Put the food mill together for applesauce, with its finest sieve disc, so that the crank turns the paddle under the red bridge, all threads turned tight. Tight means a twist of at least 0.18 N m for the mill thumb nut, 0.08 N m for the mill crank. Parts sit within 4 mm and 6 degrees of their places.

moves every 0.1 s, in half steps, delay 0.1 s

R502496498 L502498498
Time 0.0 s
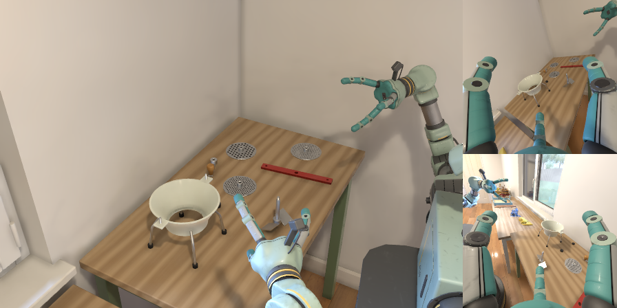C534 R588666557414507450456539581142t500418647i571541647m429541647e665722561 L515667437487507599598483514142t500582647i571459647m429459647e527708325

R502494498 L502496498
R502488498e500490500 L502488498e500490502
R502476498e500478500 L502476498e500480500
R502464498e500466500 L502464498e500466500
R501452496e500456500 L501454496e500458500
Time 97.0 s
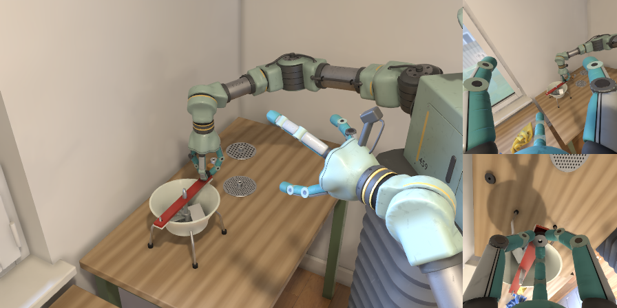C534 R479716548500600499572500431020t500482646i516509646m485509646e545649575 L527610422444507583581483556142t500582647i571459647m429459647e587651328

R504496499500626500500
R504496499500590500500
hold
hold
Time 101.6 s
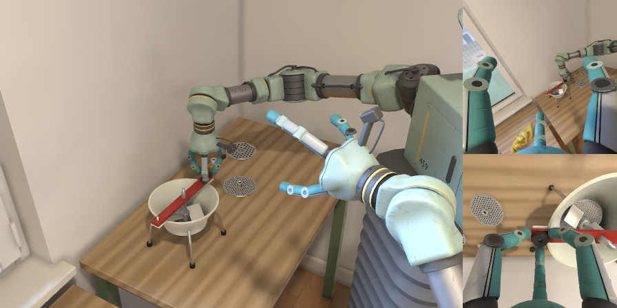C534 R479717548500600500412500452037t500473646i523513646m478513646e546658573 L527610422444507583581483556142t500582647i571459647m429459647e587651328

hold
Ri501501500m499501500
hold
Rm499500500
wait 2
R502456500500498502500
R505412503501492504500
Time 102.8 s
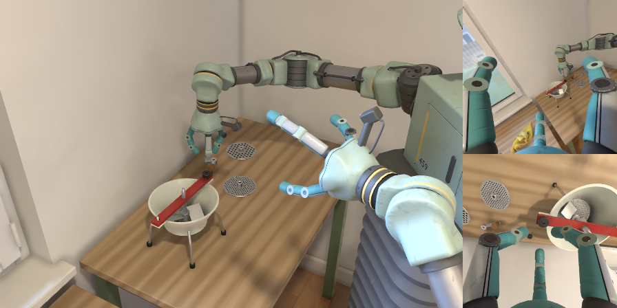C534 R480698551492600504425496434044t500470646i526515646m474515647e548649578 L527610422444507583581483556142t500582647i571459647m429459647e587651328

R525404541532404525500
R523408541536406523500
R523410541542408520500
R522408539546408519500
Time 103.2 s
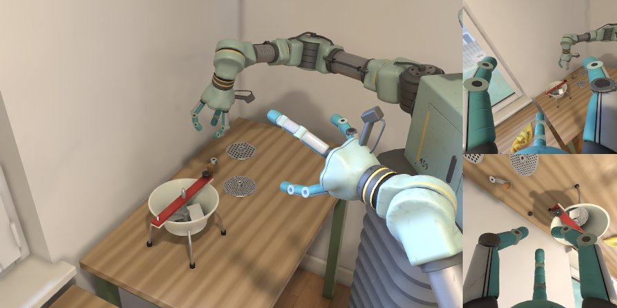C534 R483681558472595512471504404044t500470646i526515646m474515647e557639588 L527610422444507583581483556142t500582647i571459647m429459647e587651328

R522408539551410516500
R524410539553414516500
R522420535551426512500
R519436529544440509500
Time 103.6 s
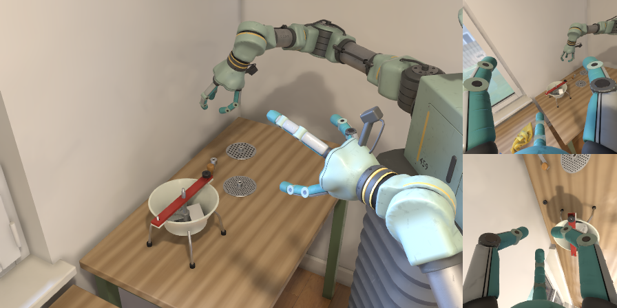C534 R486666565454587520521532408044t500470646i526515646m474515647e566632594 L527610422444507583581483556142t500582647i571459647m429459647e587651328

R511458517529464506500
R505478507514482502500
hold
hold
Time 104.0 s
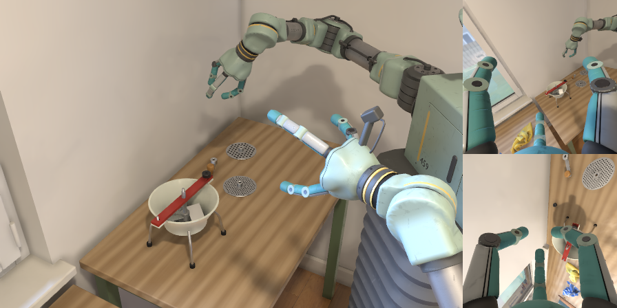C534 R488659568447581523538547421044t500470646i526515646m474515647e572630597 L527610422444507583581483556142t500582647i571459647m429459647e587651328

hold
hold
B503497502
B511488506
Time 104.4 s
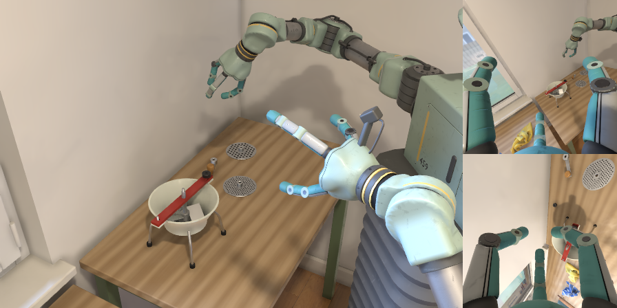C534 R487659568447582523538547421044t500470646i526515646m474515647e572630597 L527610422444507583581483556142t500582647i571459647m429459647e587651328

B522477512
B530469516
B532468517
B526473513
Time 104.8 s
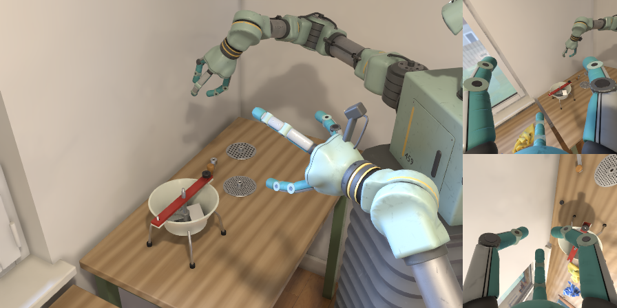C534 R473658571446581521541547422044t500470646i526515646m474515647e559630602 L518610426441507580579483559142t500582647i571459647m429459647e581651334

B515484508
hold
hold
hold
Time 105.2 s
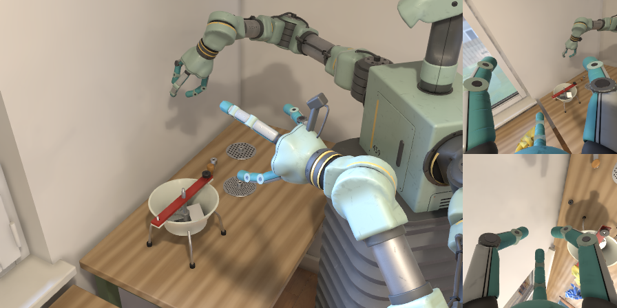C534 R463660574446582519543547423044t500470646i526515646m474515647e547630607 L510610431440508579578483561142t500582647i571459647m429459647e578651338

hold
hold
hold
hold
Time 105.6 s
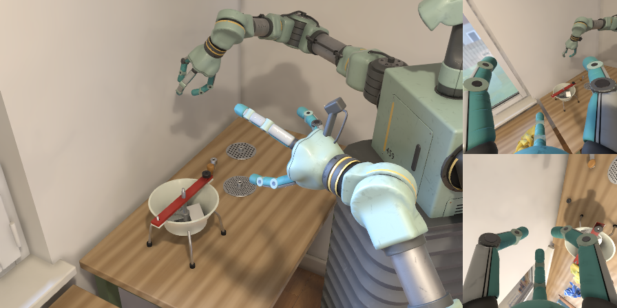C534 R465658572446581520543547423044t500470646i526515646m474515647e547630606 L513610428440507579578483561142t500582647i571459647m429459647e578651338

hold
hold
hold
hold
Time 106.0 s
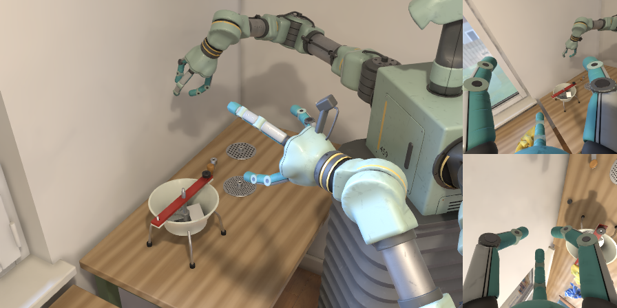C534 R464659573446582520543547423044t500470646i526515646m474515647e547630607 L512610430439507579578483561142t500582647i571459647m429459647e577651338

hold
R498502500
R500508502e496508499 L500506502e498510500
R504518501e498522498 L504518499e500522500
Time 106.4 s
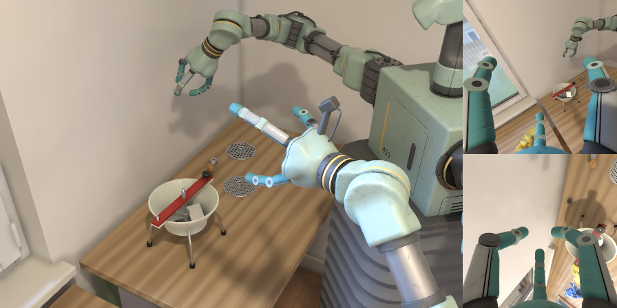C534 R464659573446582520543547423044t500470646i526515646m474515647e547630606 L512610429440507579578483561142t500582647i571459647m429459647e577651338

R506534501e498540498 L508536499e500540500
R506548499e496552499 L506550497e500554500
R504562497e496560499 L504564497e502564502
R502558498e495556497 L502560500e500560502
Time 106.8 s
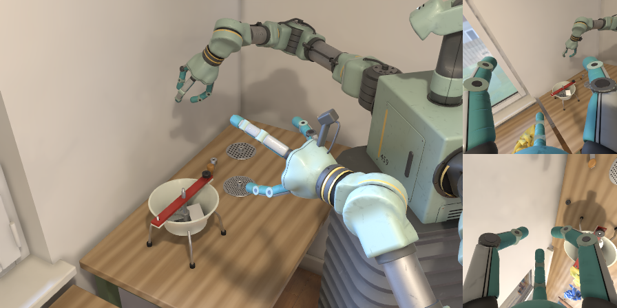C534 R465666573446582520543547423044t500470646i526515646m474515647e547635607 L513617429439507579578483561142t500582647i571459647m429459647e578656338

R500552498e495552497 L502552500e498556502
R502546500e495550497 L504546499e496550501
R504548499e495554497 L504550499e498554500
R504552499e495556497 L504552499e498556500
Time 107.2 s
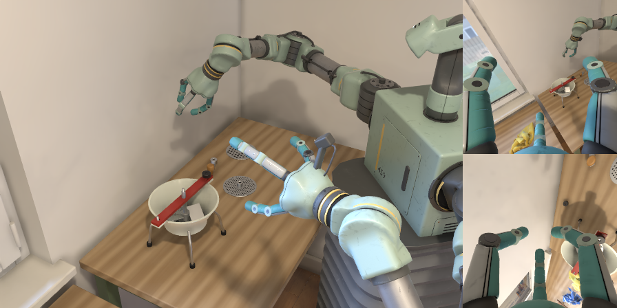C534 R464676573446582520543547423044t500470646i526515646m474515647e547645607 L512627429440507579578483561142t500582647i571459647m429459647e578666338

R504552499e495556497 L504552499e496556503
R502548498e495554497 L502548500e496554503
R502542498e495548497 L502542500e496548503
R502538498e495542497 L502538500e496544501
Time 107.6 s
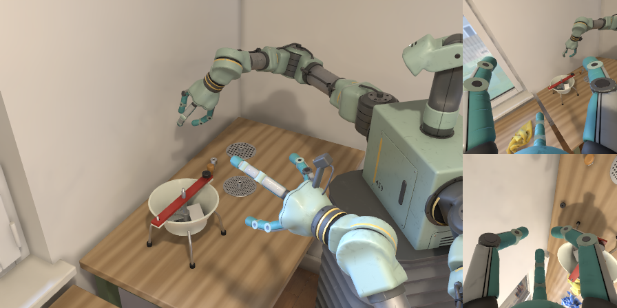C534 R465685573446582520543547423044t500470646i526515646m474515647e548654607 L512636429440507579578483561142t500582647i571459647m429459647e578676338

R502534500e495544497 L504536499e494542501
R504526499e493538497 L504528499e492536501
hold
R502500500
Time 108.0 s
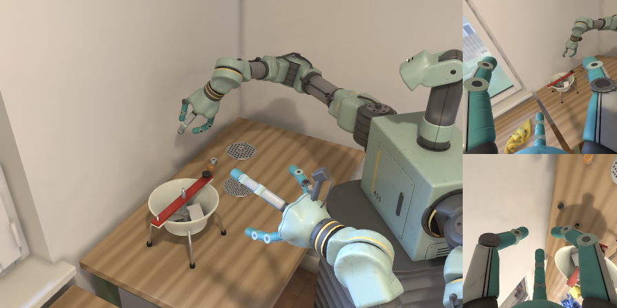C534 R465691573446582520543547423044t500470646i526515646m474515647e547662607 L512642429440507579578483561142t500582647i571459647m429459647e578683338

hold
hold
hold
R498532500506490497500t500499500i501501500m499501500
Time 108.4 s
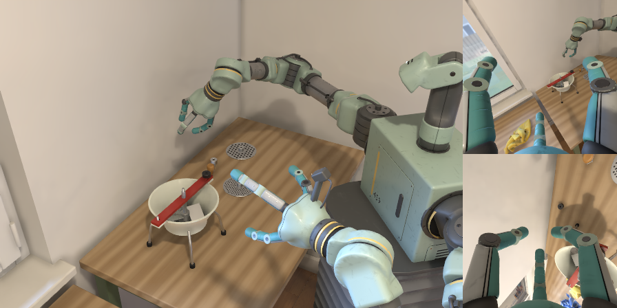C534 R465691573446582520543547423044t500470646i526515646m474515647e547663607 L512642429440507579578483561142t500582647i571459647m429459647e577683338

R490566504513478492500
R486600504518468487500
R483616507520464485500
R485626504520464487500
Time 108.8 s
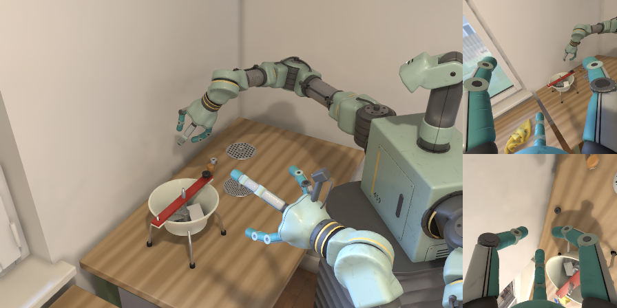C534 R463703574447583519554550432046t500469646i527516647m473515647e547665607 L512642429440507579578483561142t500582647i571459647m429459647e578683338

R486628504518468487500
R488628504517470489500
R488622504515472490500
R492608503513476492500
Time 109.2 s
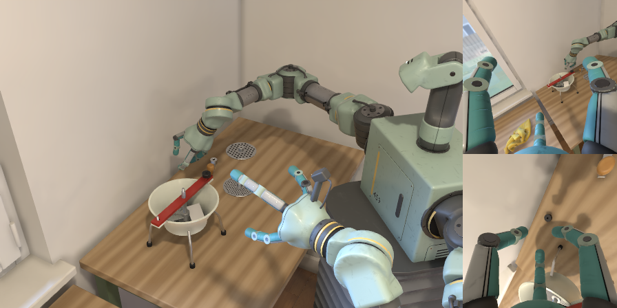C534 R460725575450585518570551450046t500469646i527516647m473516647e546671606 L512642429439507579578483561142t500582647i571459647m429459647e578683338

R494586501509480494500
R498552502506488497500
hold
hold
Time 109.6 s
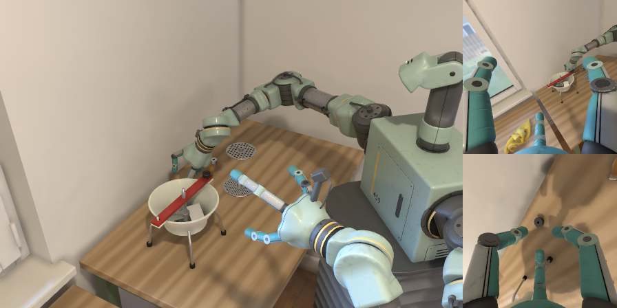C534 R458739575452586517576551461046t500469646i527516647m473516647e545676604 L512642429440507579578483561142t500582647i571459647m429459647e578683338

R502498498
hold
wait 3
R500496498
hold
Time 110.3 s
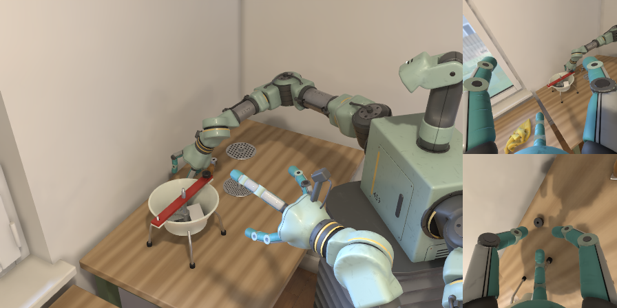C534 R458740575451586517576551461046t500469646i527516647m473516647e544676604 L512642429440507579578483561142t500582647i571459647m429459647e578683338

hold
hold
R483512505495500481500
R463526510490502463500
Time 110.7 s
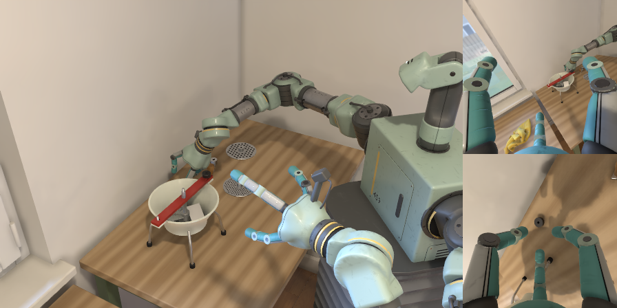C534 R458740575452586517577551461046t500469646i527516647m473516647e544676604 L512642429440507579578483561142t500582647i571459647m429459647e578683338

R449536512486502452500e411506433
R449538510484500452500
R455536509485500456500
R467538507486500464500
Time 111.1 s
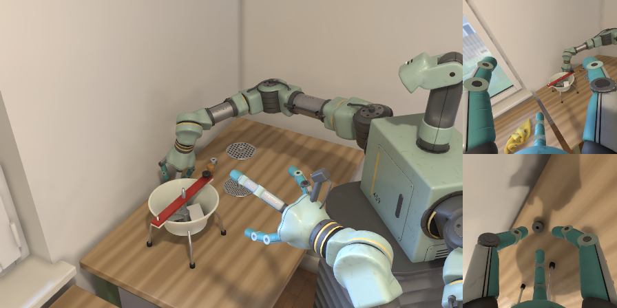C534 R450747577477597510587525458046t500469646i527516647m473516647e532677595 L512642429439507579578483561142t500582647i571459647m429459647e577684338

R477544508490500473500
R489544506493500481500
R495540505494500489500
R500526502
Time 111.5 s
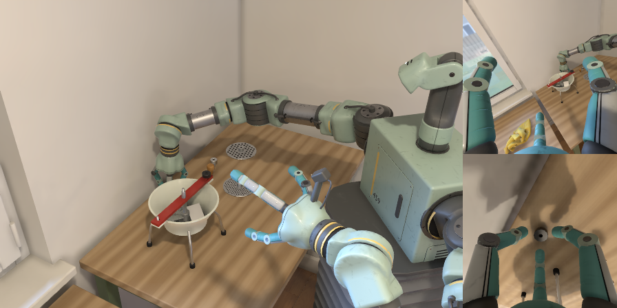C534 R446755578493600504590508457046t500469646i527516647m473516647e520680582 L512642429439507579578483561142t500582647i571459647m429459647e577683338

R502512502498500498500
hold
hold
hold
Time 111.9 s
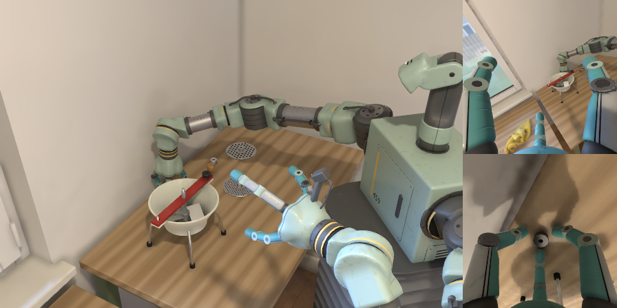C534 R446757578495600502590505456046t500469646i527516647m473516647e519683579 L512642429440507579578483561142t500582647i571459647m429459647e578683338

Rt500502500i498499500m502499500
R504496499t500504500i496497500m504497500
Rt500504500
Rt500504500i496497500m504498500
Rt500504500i496498500m504498500
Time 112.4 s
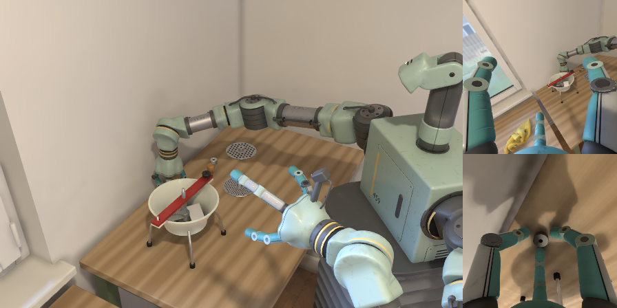C534 R446757578495600502590506457038t500473646i523513647m477513647e519683579 L512642429440507579578483561142t500582647i571459647m429459647e578683338

Rt500504500i496498500m504498500
Rt500504500i496498500m504498500
Rt500504500i496498500m504498500
Rt500504500i496498500m504498500
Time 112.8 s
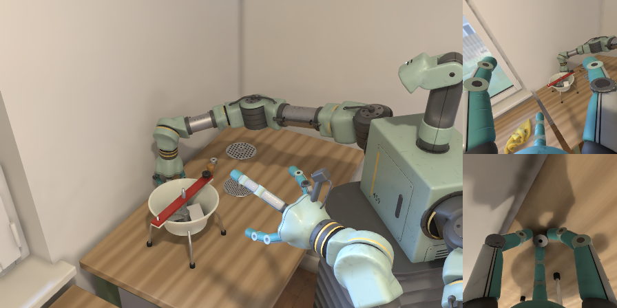C534 R446757578495600502590506456028t500478646i519511647m481511647e519682579 L512642429440507579578483561142t500582647i571459647m429459647e577683338

Rt500504500i496498500m504497500
Rt500501499i497498498m503498498
Rt500506497i490494495m510494495
Rt500512494i484491491m516491491
Rt500514493i483491490m518491490
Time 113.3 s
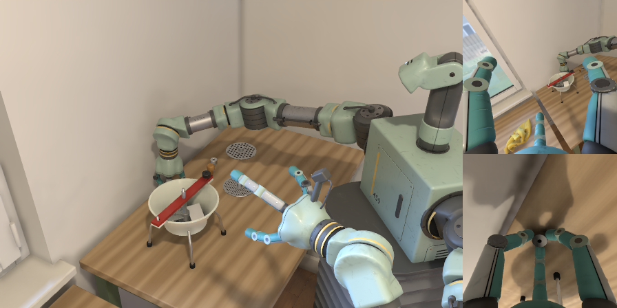C534 R446757578495600502590506456023t500480646i517509646m483509646e519682579 L512642429440507579578483561142t500582647i571459647m429459647e577683338

R506486497502500502500t500513494
R511466494505500507500
R520436489508492511500i484491491
R530408483508478511500
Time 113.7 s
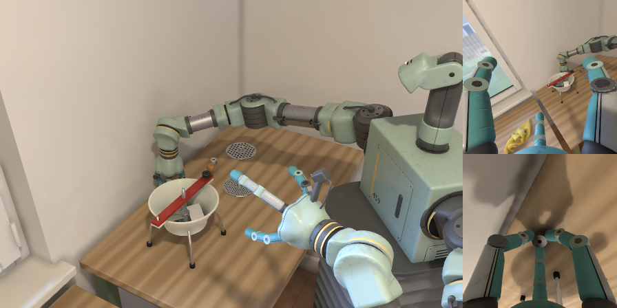C534 R447756578494600504590507456021t500481645i516509646m484509646e520681581 L512642429440507579578483561142t500582647i571459647m429459647e577683338

R537384476507460505500
R537370468506448499500
R531366455505444493500
R519366440502446490500
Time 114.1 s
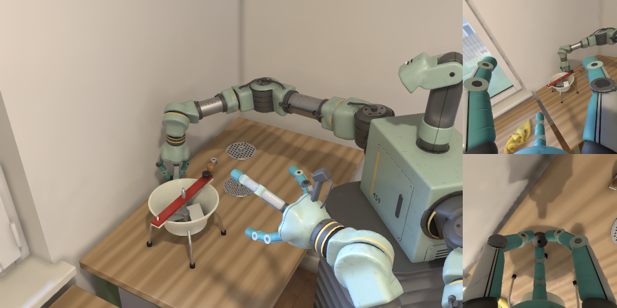C534 R452738574488599506596513475021t500481645i516509646m484509646e526672590 L512642430440507579578483561142t500582647i571459647m429459647e578683338

R508372424498446488500
R502380411496444486500
R499396403496434486500
R496420397498420488500i485490492
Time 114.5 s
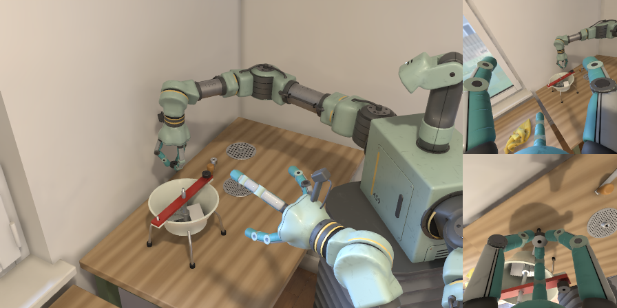C534 R454717563493600503600507507021t500481645i516509646m484509646e524661588 L512642429440507579578483561142t500582647i571459647m429459647e577683338

R496446395499408492500
R494470400499402494500
R495488404497402496500
R493496406497402496500
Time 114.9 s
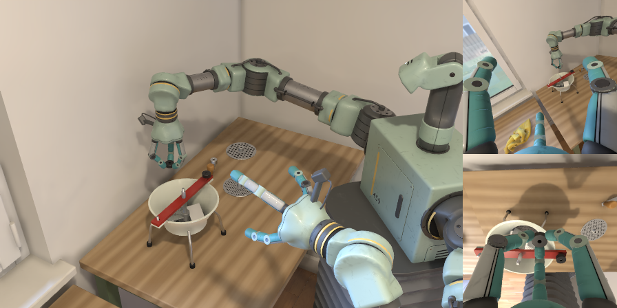C534 R453706545498600500584502554021t500481645i516509646m484509646e517653578 L512642429440507579578483561142t500582647i571459647m429459647e577683338

R494500408496402499500
R494500408496400499500
R494500408496400501500
R494502408496400501500
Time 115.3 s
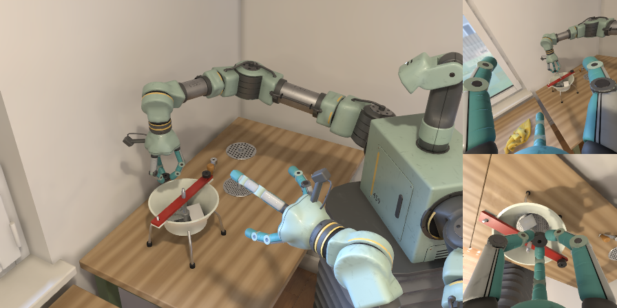C534 R452706529500600498540502592021t500481645i516509646m484509646e512651568 L512642429440507579578483561142t500582647i571459647m429459647e577683338

R494502410496402501500
R494502410496402501500
R495500418494410503500
R495500428494422503500
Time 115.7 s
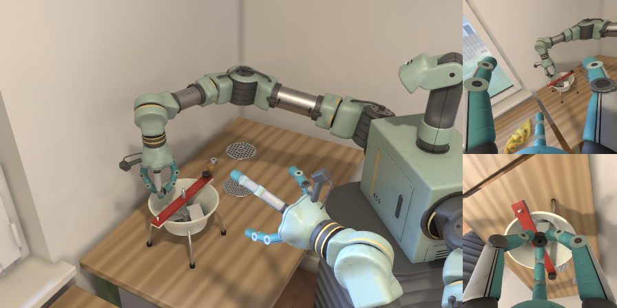C534 R450707513502600496483504598021t500481645i516509646m484509646e507650557 L512642429439507579578483561142t500582647i571459647m429459647e578683338

R498500450496444501500
R500498472498468500500
hold
hold
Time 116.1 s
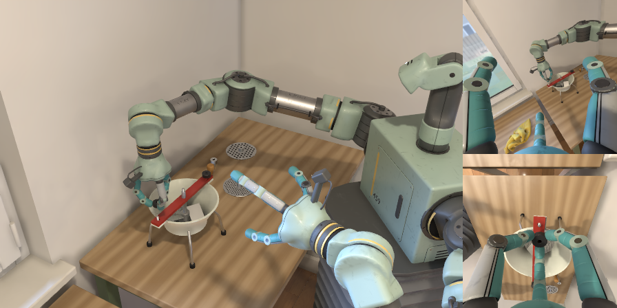C534 R449707503503600495447506585021t500481645i516509646m484509646e504649548 L512642429440507579578483561142t500582647i571459647m429459647e578683338

hold
hold
hold
R505498503
hold
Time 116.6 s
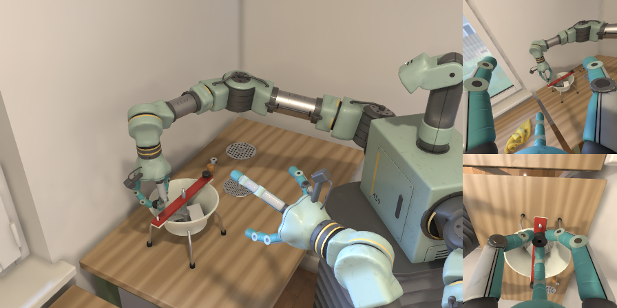C534 R449707503503600495446506584021t500481645i516509646m484509646e504649548 L512642429440507579578483561142t500582647i571459647m429459647e578683338

Ri485489491
R503498504500498500500
hold
hold
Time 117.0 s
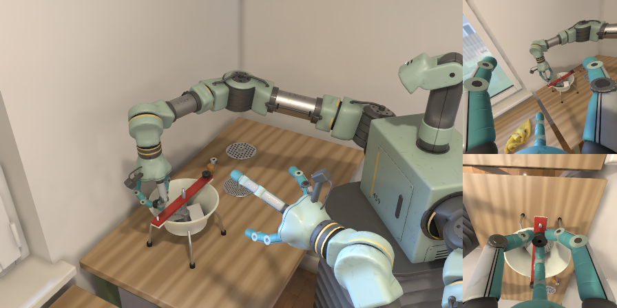C534 R449707503503600495446506584021t500481645i516509646m484509646e504649549 L512642429440507579578483561142t500582647i571459647m429459647e578683338

hold
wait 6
R502502500
R502506498i484491491
R501508494502500502500
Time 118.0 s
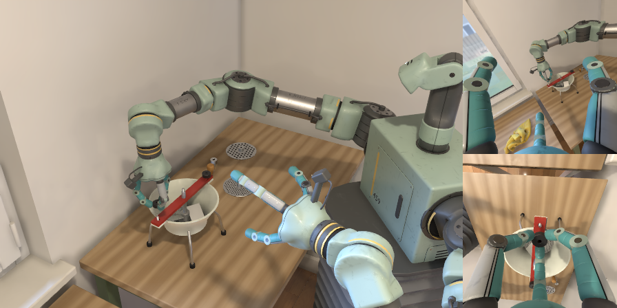C534 R449707503503600495446506584021t500481645i516508646m484509646e504649549 L512642429440507579578483561142t500582647i571459647m429459647e578683338

R501508494
R501508494
R501510496
R501510496
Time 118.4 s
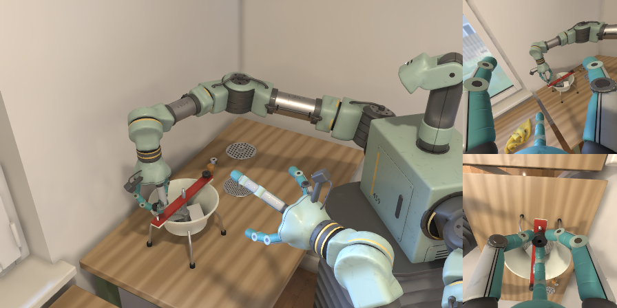C534 R449709502503600496446505584021t500481645i516509646m484509646e504650547 L512642429440507579578483561142t500582647i571459647m429459647e578683338

R502510498
R502512498
R502512500502498500500
R502510502502492500500
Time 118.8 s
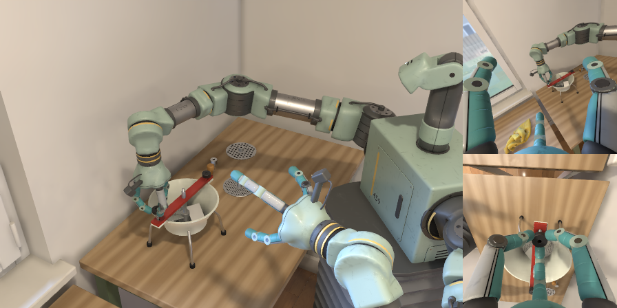C534 R449711501503600496446505584021t500481645i516509646m484509646e504651547 L512642429440507579578483561142t500582647i571459647m429459647e578683338

R504508501500484500500
R504506501500472500500
R504506501500462500500
R502506502500454500500
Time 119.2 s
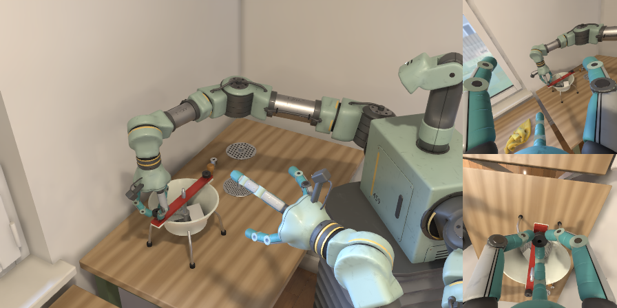C534 R449713501503600497439504579021t500481645i516509646m484509646e503652546 L512642429440507579578483561142t500582647i571459647m429459647e578683338

R502506502500452500500
R502506502500452500500
R502506502500452500500
R502506502500452500500
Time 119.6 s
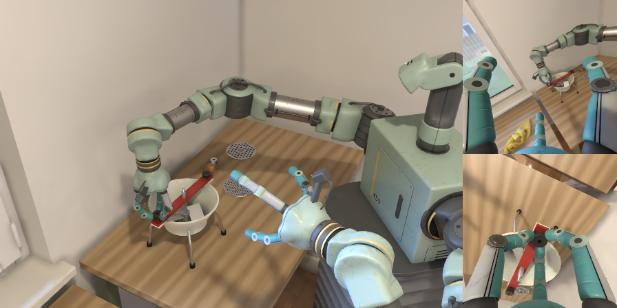C534 R449715501504600498420504560021t500481645i516509646m484509646e503652545 L512642429440507579578483561142t500582647i571459647m429459647e578683338

R502506502500452500500
R502504502500466500500
hold
hold
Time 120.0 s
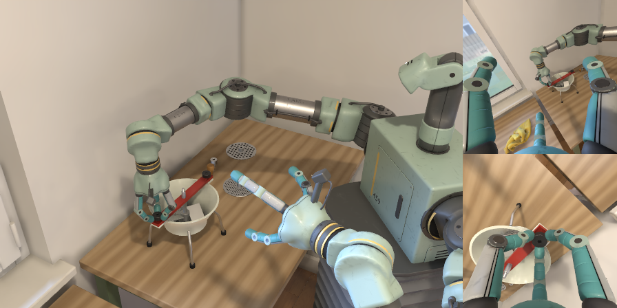C534 R449716501505600499407504536021t500481645i516509646m484508646e503652544 L512642429440507579578483561142t500582647i571459647m429459647e578683338

hold
hold
R505500503500544500500t500514494i484487490m521492489
R503500504500586500500t500516492i482486488m523491487
